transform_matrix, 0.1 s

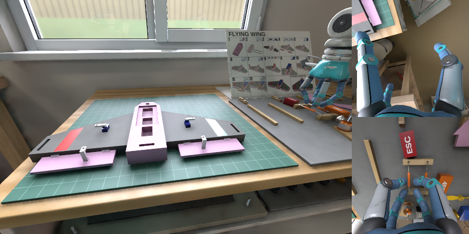R 358 -642 53, 0 0 -100, -89 -45 0, 22, tips 0 -18 123, 17 0 123, 0 17 123, -18 0 123. L 402 255 196, 1 1 -100, -97 -23 -1, 122, tips 0 68 123, 93 0 111, 0 -68 123, -96 0 109. Base. Head -26 28. Camera 159 -41 231, 79 -40 -46, -45 -90 0
right matrix: 0.448 -0.894 -0.001 0.358 -0.894 -0.448 0.001 -0.642 -0.001 0.001 -1.000 0.053; gripper: 0.022; thumb: 0.000 -0.018 0.123; index: 0.017 0.000 0.123; middle: 0.000 0.017 0.123; ring: -0.018 0.000 0.123
left matrix: 0.230 -0.973 0.007 0.402 -0.973 -0.230 0.006 0.255 -0.004 -0.008 -1.000 0.196; gripper: 0.122; thumb: 0.000 0.068 0.123; index: 0.093 0.000 0.111; middle: 0.000 -0.068 0.123; ring: -0.096 0.000 0.109
base: 0.000 0.000 0.000
head: -0.462 0.481

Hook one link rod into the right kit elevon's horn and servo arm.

right matrix: 0.451 -0.893 0.000 0.358 -0.893 -0.451 -0.002 -0.641 0.002 0.000 -1.000 0.048; gripper: 0.023; index: 0.018 0.000 0.123; middle: 0.000 0.018 0.123
left gripper: 0.121; index: 0.096 0.000 0.108; middle: 0.000 -0.067 0.123
